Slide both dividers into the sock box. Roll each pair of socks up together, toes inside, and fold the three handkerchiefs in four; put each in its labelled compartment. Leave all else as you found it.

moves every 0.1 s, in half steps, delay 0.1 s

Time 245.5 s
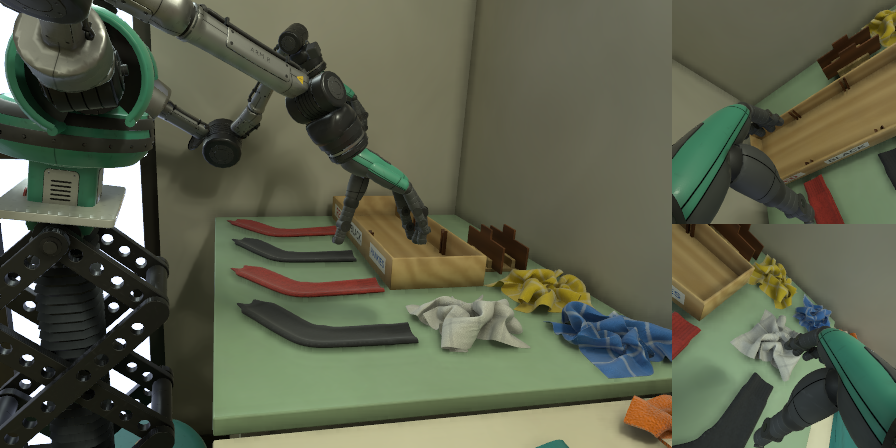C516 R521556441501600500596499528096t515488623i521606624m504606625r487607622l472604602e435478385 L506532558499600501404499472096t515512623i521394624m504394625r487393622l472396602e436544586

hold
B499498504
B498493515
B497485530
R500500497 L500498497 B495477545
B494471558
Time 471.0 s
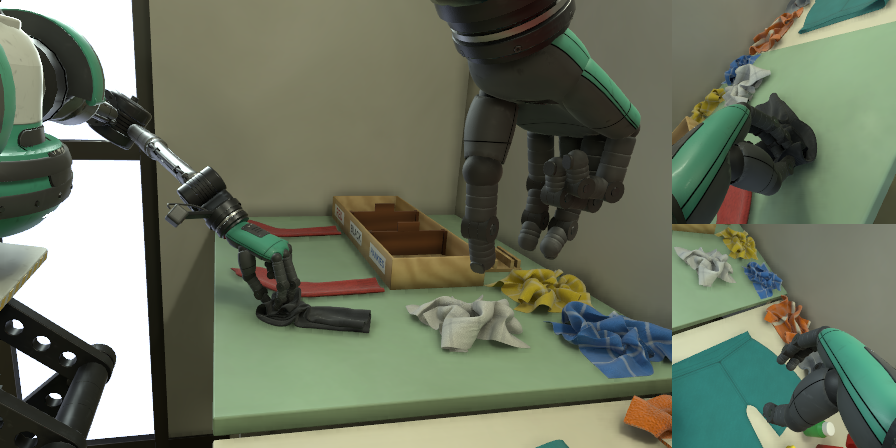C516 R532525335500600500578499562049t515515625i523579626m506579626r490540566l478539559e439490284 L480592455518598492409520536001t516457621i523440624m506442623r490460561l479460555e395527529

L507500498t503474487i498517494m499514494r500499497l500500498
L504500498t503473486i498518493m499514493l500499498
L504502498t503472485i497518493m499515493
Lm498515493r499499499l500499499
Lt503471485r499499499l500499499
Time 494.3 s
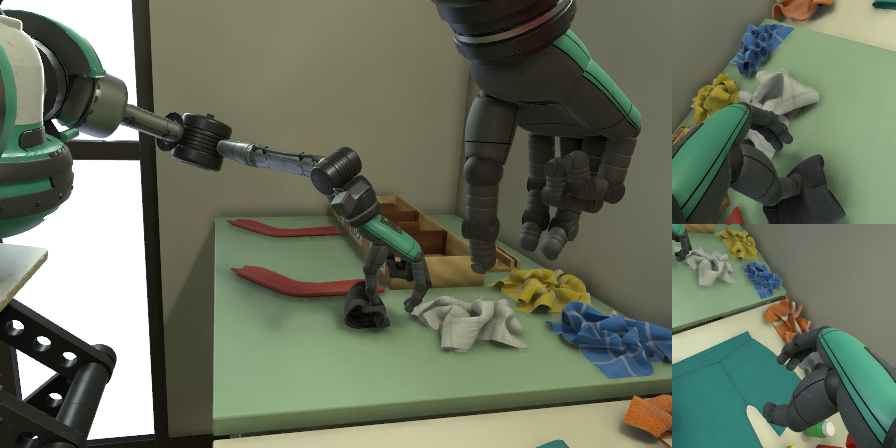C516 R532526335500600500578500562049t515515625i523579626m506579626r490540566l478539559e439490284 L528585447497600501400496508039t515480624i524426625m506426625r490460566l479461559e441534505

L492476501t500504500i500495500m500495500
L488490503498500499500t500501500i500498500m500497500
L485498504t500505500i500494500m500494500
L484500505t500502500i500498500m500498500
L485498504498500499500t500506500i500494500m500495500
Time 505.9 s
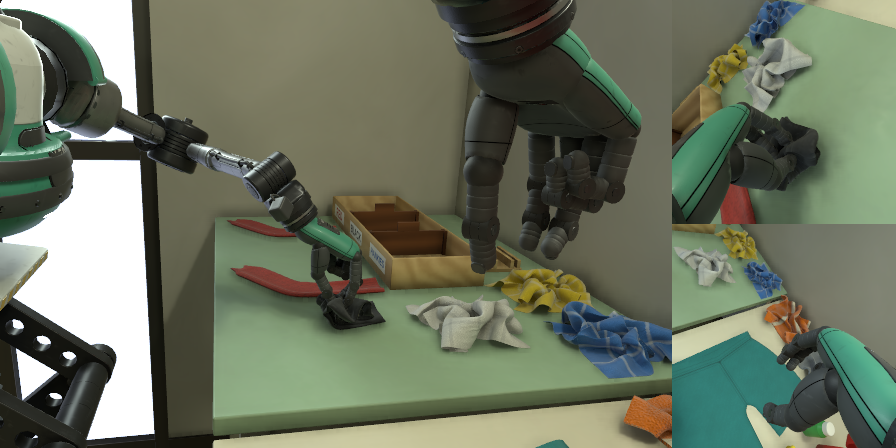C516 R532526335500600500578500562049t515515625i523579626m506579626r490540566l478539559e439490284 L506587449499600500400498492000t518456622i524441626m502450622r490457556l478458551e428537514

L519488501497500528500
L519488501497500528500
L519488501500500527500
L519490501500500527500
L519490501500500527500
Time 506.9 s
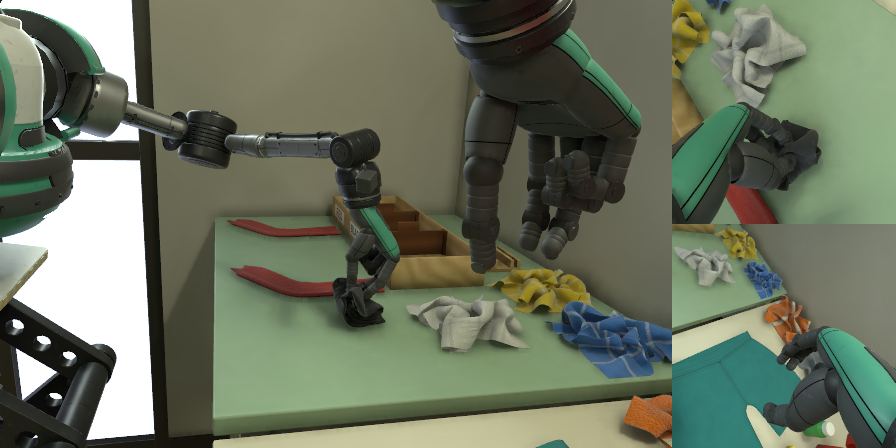C516 R532526335500600500578500562049t515515625i523579626m506579626r490540566l478539559e439490284 L513582450454589496412454493000t518456622i524441626m502450622r490457556l478458551e446532501

L517500500499500522500
L517502500499500522500i495521491
L519502501499500522500
L518502503500500520500
L516504502501500518500
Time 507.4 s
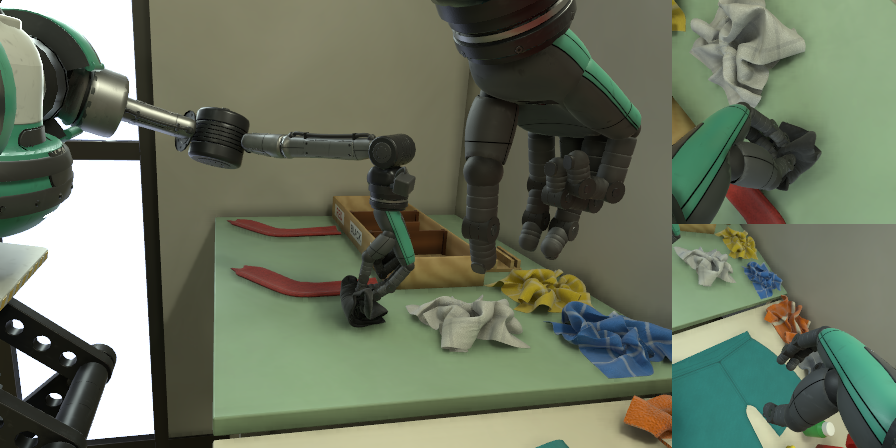C516 R532526335500600500578500562049t515515625i523579626m506579626r490540566l478539559e439490284 L517582450438578495422437494000t517455622i518439626m502450622r490457556l478458551e453530491

L514506501501500516500
L514506501499500514500
L516508502499500514500
L517506500499500514500
L514506501500500513500
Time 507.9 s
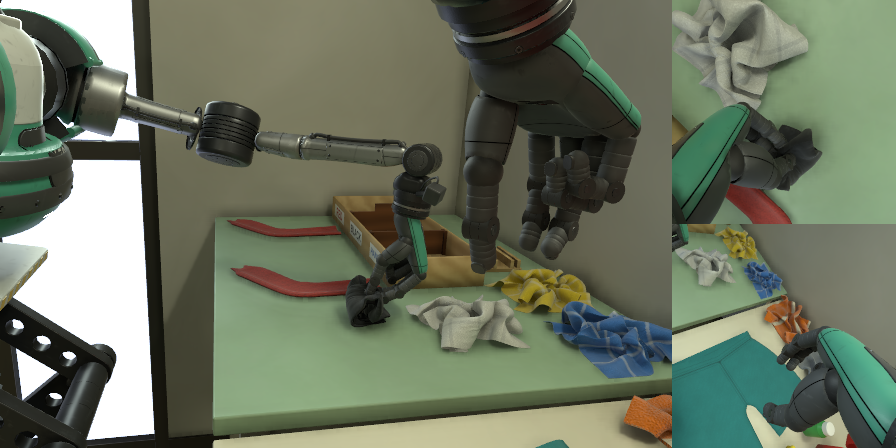C516 R532526335500600500578500562049t515515625i523579626m506579626r490540566l478539559e439490284 L521584451427568494432426495000t518455622i517439626m502450621r490457556l478458551e459527478

L512506501
L509508502501500498500
L510508503
L510508503499500494500
L512508501499500494500
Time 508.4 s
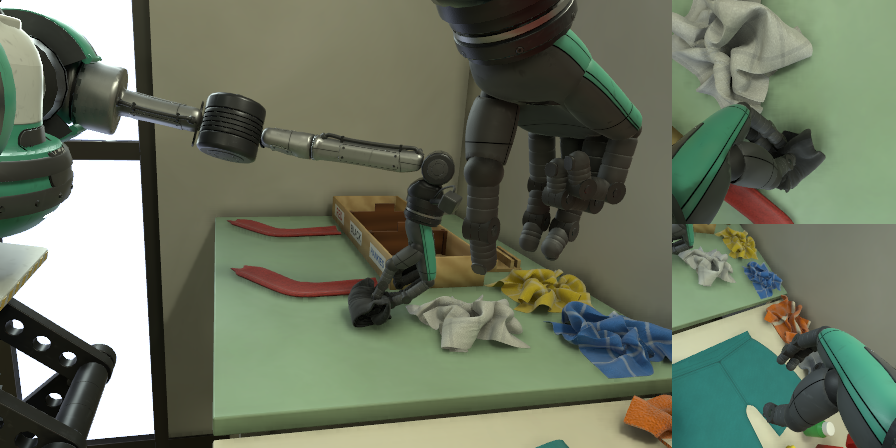C516 R532526335500600500578500562049t515515625i523579626m506579626r490540566l478539559e439490284 L523585451424564494436423495000t518455622i517439626m502450621r490457556l478458551e463523465

L510508500501500496500
L507504500501500496500
hold
L499502502
hold
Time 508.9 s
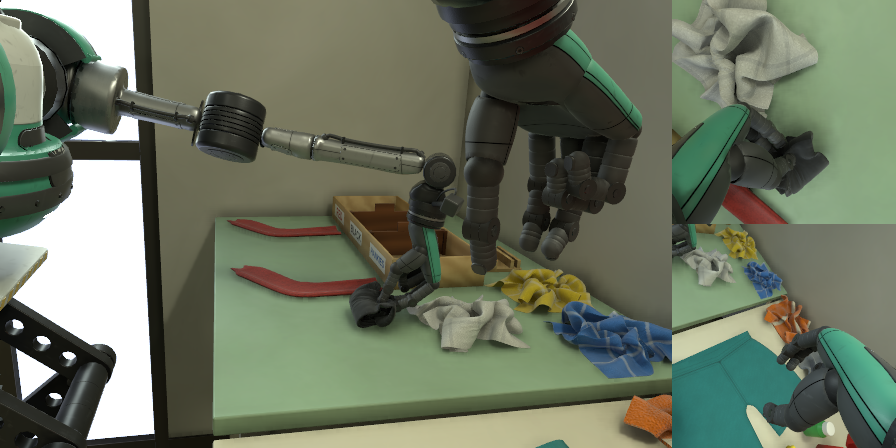C516 R532526334500600500578499562049t515515625i523579626m506579626r490540566l478539559e439490284 L525587451426567494433426495000t518455622i517439626m502450621r490457556l478458551e463523464

hold
hold
L504500501501498496500t502475486i503521491m503508496r500500501l500500501
L509500502502498491500t500488495i504515495m503503499r500501502
L510502503502498487500t497505501i504505498m502495502r500501505l500501504
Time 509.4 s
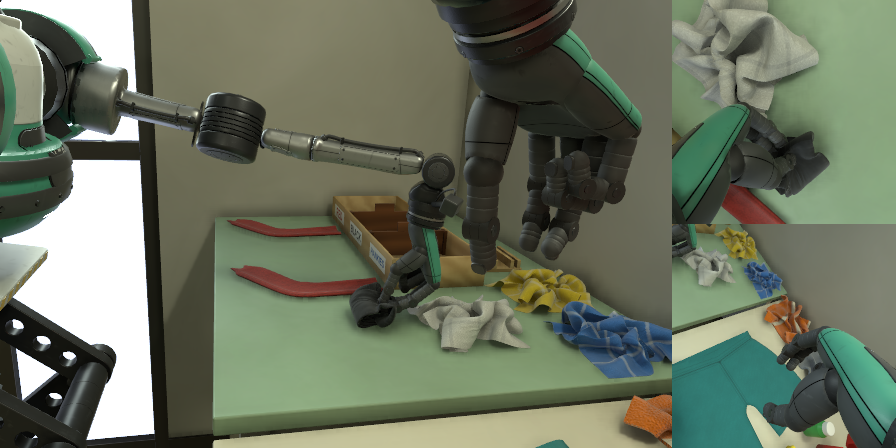C516 R532526334500600500578499562049t515515625i523579626m506579626r490540566l478539559e439490284 L526587451427568494432427494000t519455622i519439626m504449622r490457556l478458551e463523465

L509502502501498486500t495510502i503501499m502491503r500502505l501502505
L507502500501498486500t494513502i502499499m502489503
L507500500501498486500t495510501i502498500m502491502r500500502l500500502
L506500502501498481500t497509501i501497501r500500502l500500502e488508550
L502500501502498477500t500503500i500497500m500498500r500500502
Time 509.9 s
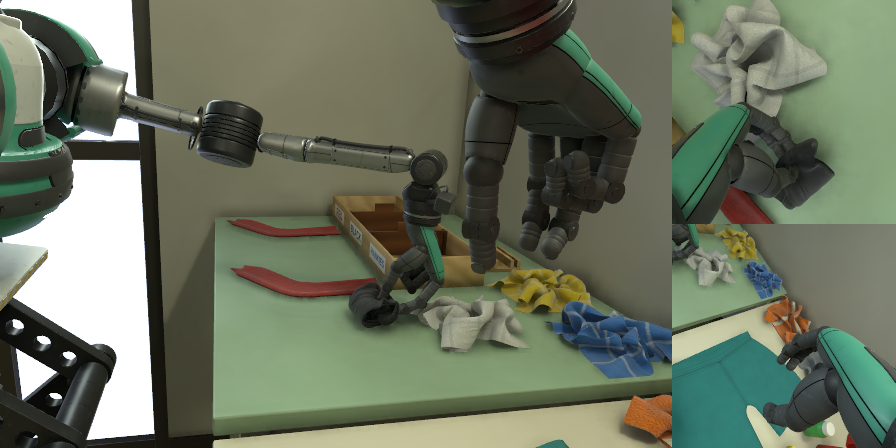C516 R532526335500600500578499562049t515515625i523579626m506579626r490540566l478539559e439490284 L529588451436577494424436492016t514469624i524439625m507437626r490459562l478460557e460526475

L499500502502498474500i500497500r500500502
L497500500502498474500i500497500m500499500r500500502l500500501
L499500502502498474500t501501500i500497500m500498500
L498500499502498474500t501502500m500497500r500501501
L497500500503498472500t501503500i500498500r500501501l501501501
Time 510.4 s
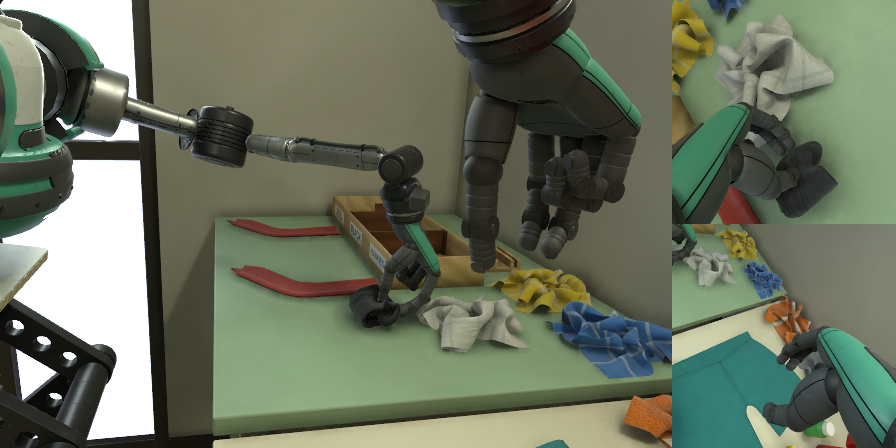C516 R532525335500600500578499562049t515515625i523579626m506579626r490540566l478539559e439490284 L530588451455589495411455490022t515472624i524435625m507435626r490459565l478460559e454529489

L497500500503498472500t501503500i500498500m500498500
L496502499503498472500t501503500i500498500m500498500
L496502499503498470500t500503500i500498500m500498500
L496502499503498470500t500503500i500498500
L494504501503498472500
